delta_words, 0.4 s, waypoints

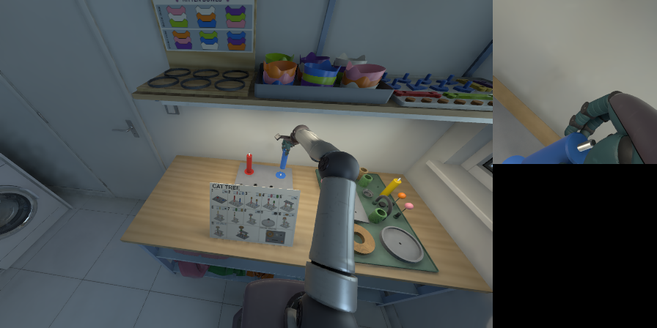R 238 630 772, 0 100 1, -4 -1 100, 28, tips 16 26 124, 24 68 125, 5 69 125, -10 43 56, -22 41 51. Base. Camera 862, 0 69 73, 100 0 0

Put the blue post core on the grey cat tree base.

R right 1 down 44 away 1 ccw 1 close 15t501527491i498486496m501486495r500500500l501499500 B500500500
